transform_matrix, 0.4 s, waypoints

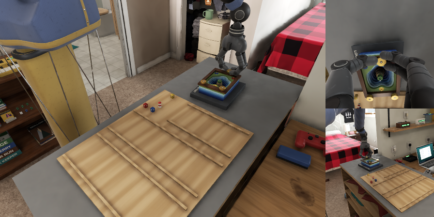R 849 200 938, 0 1 -100, 93 -37 0, 9, tips 0 -16 158, 15 9 159, -15 22 159. Camera 953 -728 1438, -35 69 -63, 91 42 -4
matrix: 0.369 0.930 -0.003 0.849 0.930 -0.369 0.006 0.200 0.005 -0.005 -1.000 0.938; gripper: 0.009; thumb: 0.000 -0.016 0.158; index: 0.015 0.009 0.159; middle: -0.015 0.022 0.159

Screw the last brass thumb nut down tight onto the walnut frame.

matrix: 0.755 0.656 -0.001 0.849 0.656 -0.755 0.008 0.200 0.004 -0.006 -1.000 0.938; gripper: 0.000; thumb: 0.000 -0.010 0.155; index: 0.015 0.004 0.157; middle: -0.015 0.014 0.157
